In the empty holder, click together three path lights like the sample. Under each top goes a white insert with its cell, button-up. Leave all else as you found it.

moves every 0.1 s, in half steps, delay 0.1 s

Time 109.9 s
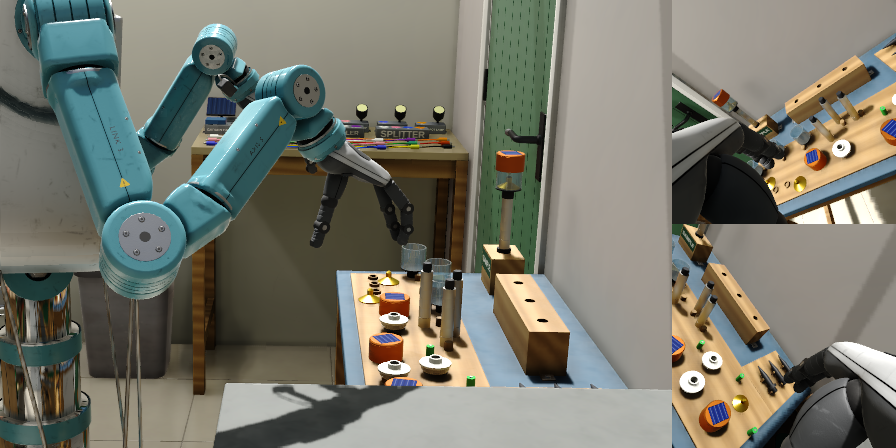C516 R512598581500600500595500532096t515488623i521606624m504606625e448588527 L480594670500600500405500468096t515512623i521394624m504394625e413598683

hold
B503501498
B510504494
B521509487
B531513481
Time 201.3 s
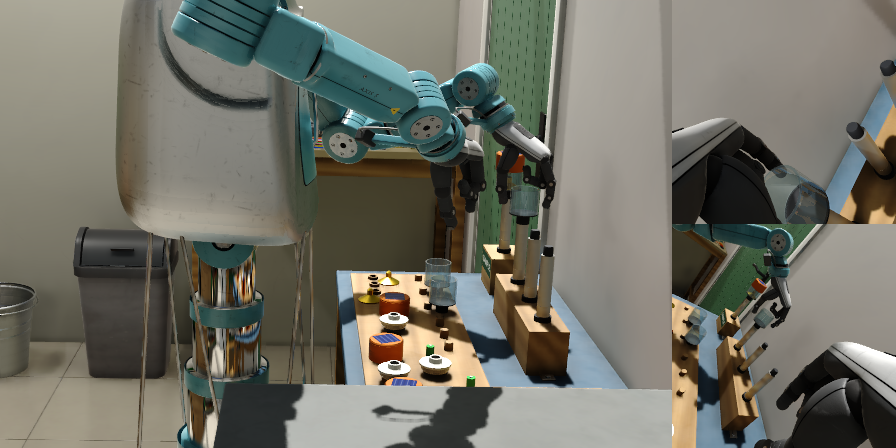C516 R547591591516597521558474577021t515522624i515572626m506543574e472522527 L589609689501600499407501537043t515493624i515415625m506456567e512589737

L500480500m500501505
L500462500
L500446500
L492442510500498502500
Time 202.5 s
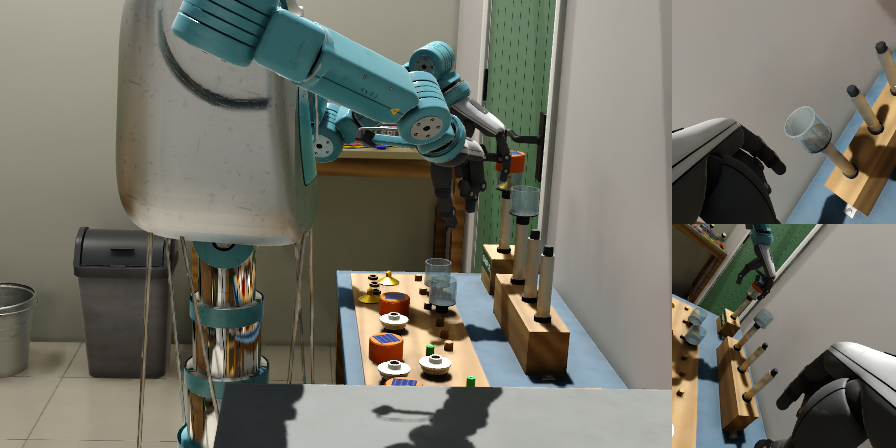C516 R547591591515597521558474577021t515522624i515572626m506543574e472522527 L570603709500600500404500530044t515493624i515413625m506457574e497593752

L466592534502494500500
L470594530502492502500
L470594528500492502500
L472586524500494500500
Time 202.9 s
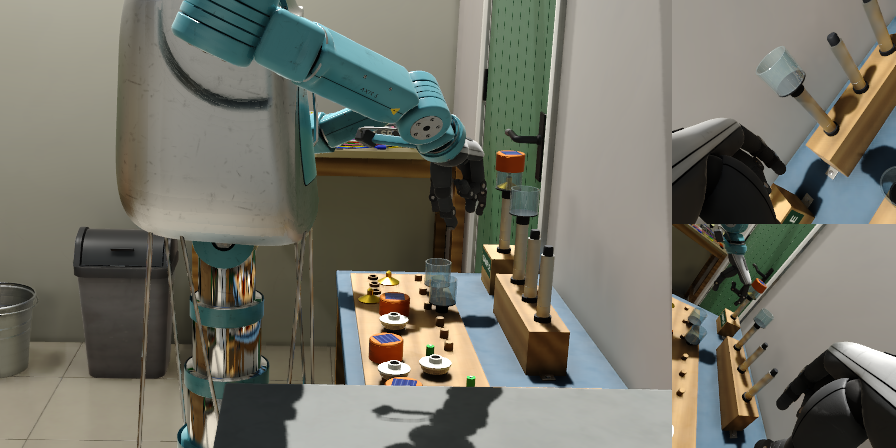C516 R547591591516597521558474577021t515522624i515572626m506543574e472522527 L562622717500600500403500525044t515493624i515413625m506457574e479596757

L476574522500494500500
L484556516
L490540508
L496524504
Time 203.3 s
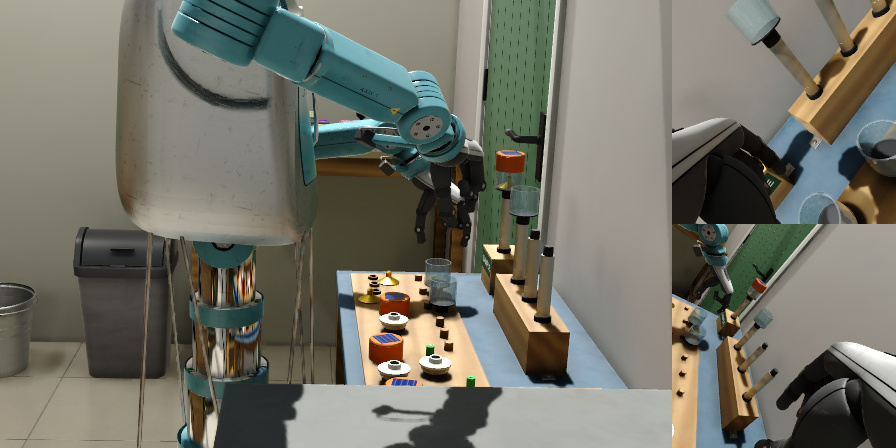C516 R547591591516597521558474577021t515522624i515572626m506543574e472522527 L557638721500600500402500521044t515493624i515413625m506457574e469596757

L498512502
hold
hold
hold
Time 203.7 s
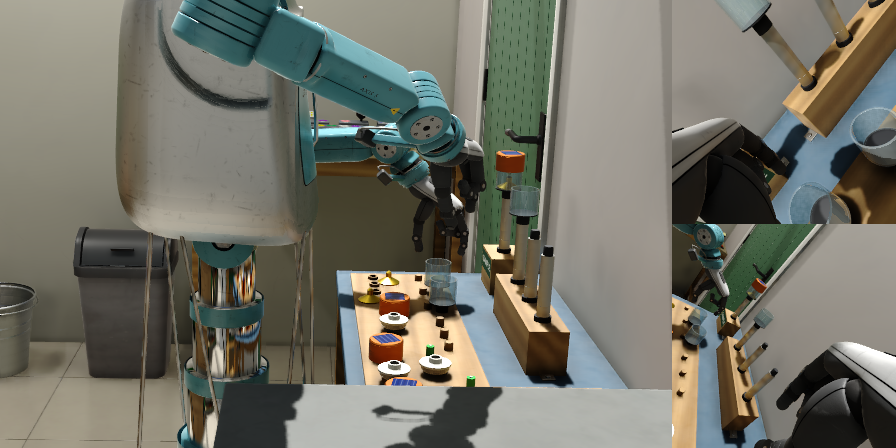C516 R547591591515597521558474577021t515522624i515572626m506543574e472522527 L557642722500600500402500521044t515493624i515413625m506457574e467596757

L500506500
L500516500
L500526500
L500530498t500497500i500504500
L500534500t500495500i500506500
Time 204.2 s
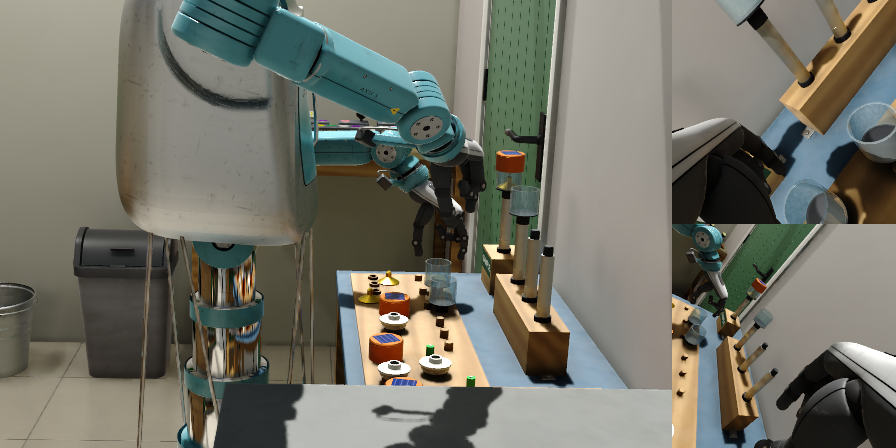C516 R547591591515597521558474577021t515522624i515572626m506543574e472522527 L557645722500600500402500521044t515493624i515413625m506457574e467596757

L500532500i500506500
L500524500t500496500i500506500
L500518500t500496500i500505500
Li500505500
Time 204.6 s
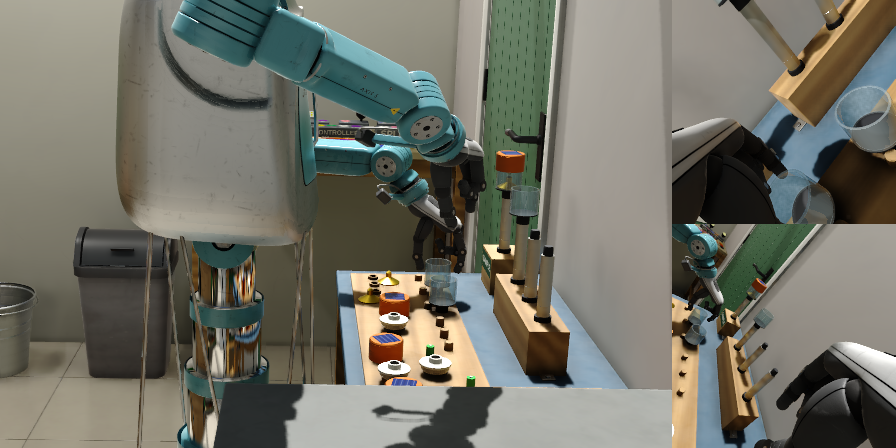C516 R547591591515597521558474577021t515522624i515572626m506543574e472522527 L557651722500600500402500521036t515489624i515419625m506457574e467597755

Lt500497500i500505500
Lt500496500i500504500
L500500500t500498500i500502500
Lt501493499i501506499m500500498
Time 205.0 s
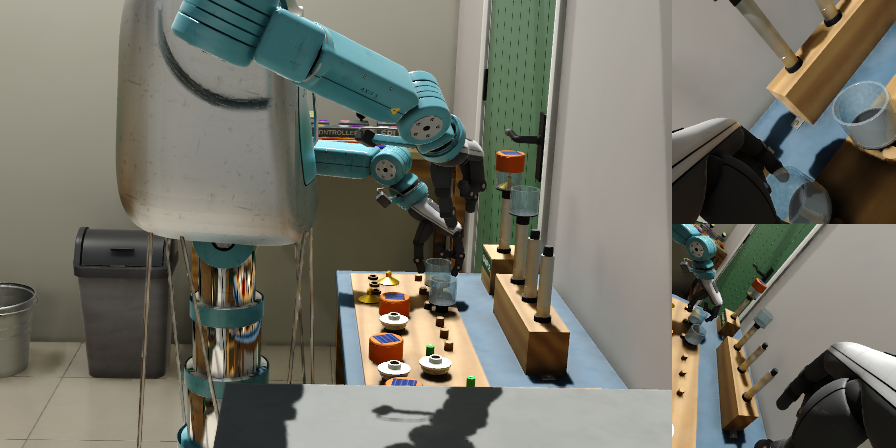C516 R547591591515597521558474577021t515522624i515572626m506543574e472522527 L557652722500600500402500521031t515486624i515424625m506457574e467597755

Lt501488499i501511499m500500497
L500498500t501487498i501512498m500500497
L500484500t501486498i501514498m500500497
L500468498t501486498m500500497
L504450484m500500497
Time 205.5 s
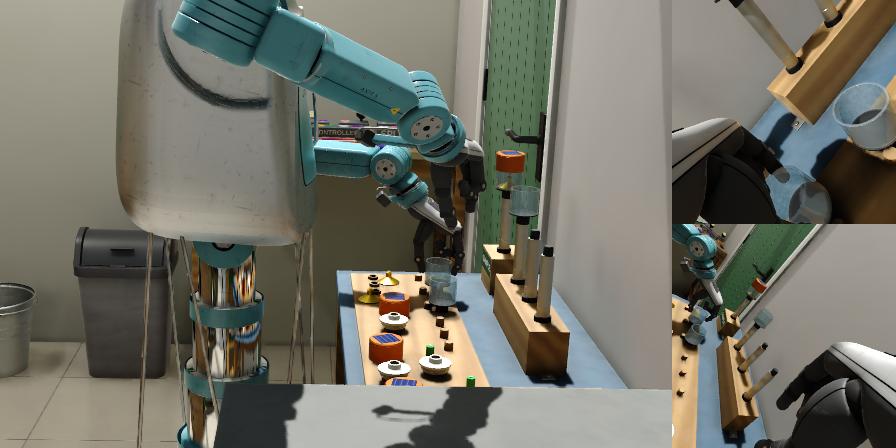C516 R547591591515597521558474577021t515522624i515572626m506543574e472522527 L557652722500600500402500521029t515485624i515425625m506456571e467597755

L508436466500504500500m500500497
L511426446500508500500
L513420434500510500500m500500497
L515416428500510500500
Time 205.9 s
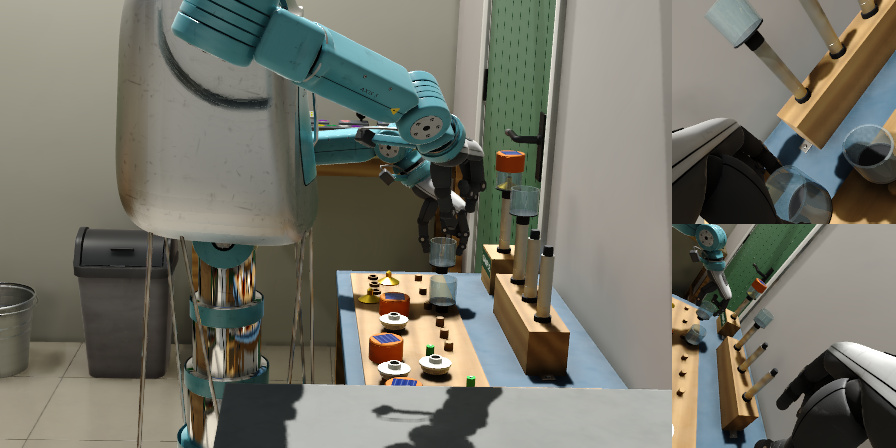C516 R547591591515597521558474577021t515522624i515572626m506543574e472522527 L558640717500600500403500522029t515484624i515425625m506456567e471598754

L515416428500512500500m500500497
L515416428500512500500
L515416428500510500500
L521420426500510500500m500499499
